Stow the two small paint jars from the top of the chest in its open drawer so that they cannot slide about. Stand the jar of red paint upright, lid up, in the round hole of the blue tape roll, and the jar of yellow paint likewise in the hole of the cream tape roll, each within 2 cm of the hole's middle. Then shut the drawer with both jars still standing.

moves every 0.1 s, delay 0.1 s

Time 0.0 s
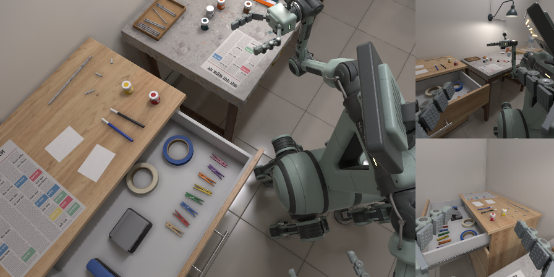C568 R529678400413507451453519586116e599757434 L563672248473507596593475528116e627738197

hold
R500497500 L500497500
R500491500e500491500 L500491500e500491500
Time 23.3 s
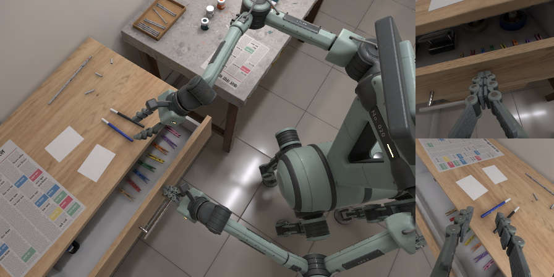C568 R453700339424564489485500599046e538672421 L466740303435562544556500583000e576733244

L457500529502500503500
L461500527
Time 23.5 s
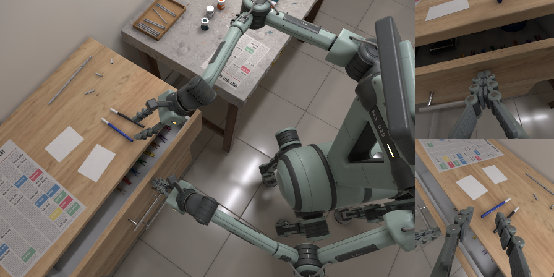C568 R453700339424564489485500599046e538672421 L457740309434560545556500583000e570729251

L467500523501500502500
L475500517
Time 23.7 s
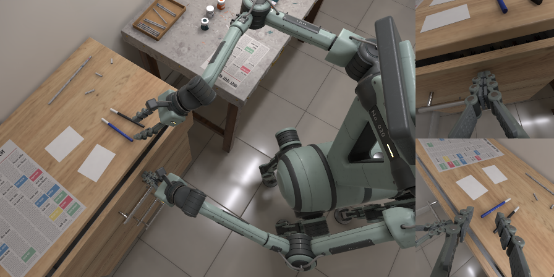C568 R453700339424564489485500599046e538672421 L449740314434560545556500583000e565725256

L482500513
L487500510
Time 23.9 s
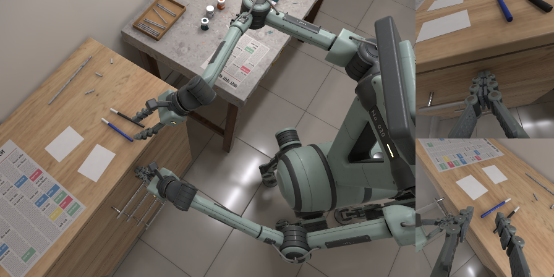C568 R453700339424564489485500599046e538672421 L445740317433559545556500583000e563722260

L489500509501500501500
L489500508
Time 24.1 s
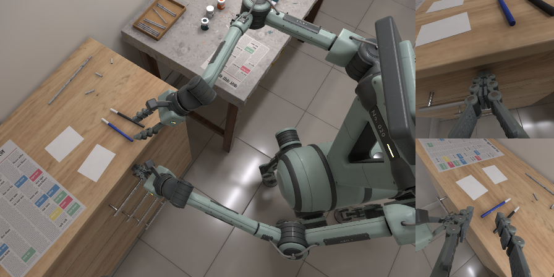C568 R453700339424564488485500599046e538672421 L444740317434560545556500583000e562721260

R498502501
hold
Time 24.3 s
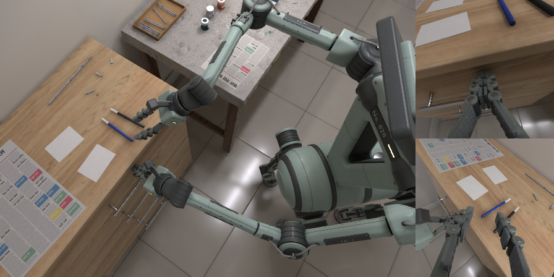C568 R453700339424564488485500599046e538672421 L444740317434560545557500582000e562721260

hold
R498502501500500500540 L498495503501499502540
R498502501500500500540 L508490496501499502540
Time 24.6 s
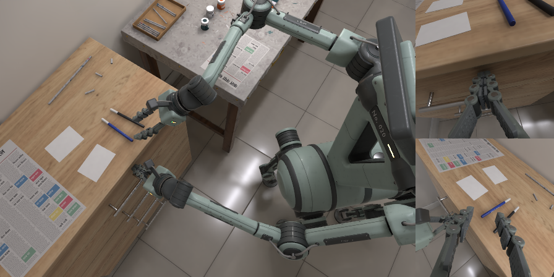C568 R453700339424564488485500599046e538672421 L444740317434560545556500583000e563722260

R500501500500500500540 L522484486501500501540e515516481
R501499499500500500540 L534482476501500500540
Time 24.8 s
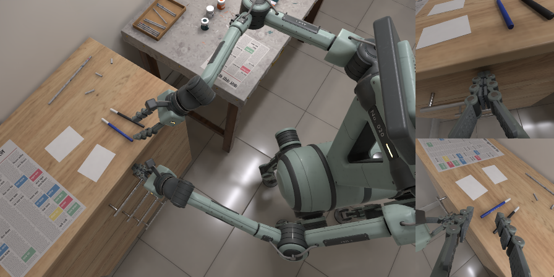C568 R453701339424564488485500599046e538672421 L447737316433558545556500583003e565725256

R500500499500500500540 L536482474501500500540
R500500500500500500540 L535483476500500500540
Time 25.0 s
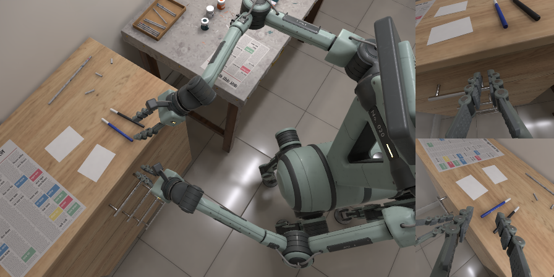C568 R453700339424564488485500599056e538672421 L455733311432558546556500583027e570728249

R500500500500500500540 L528487482500500500540
R500500500500500500540 L519491488500500500540
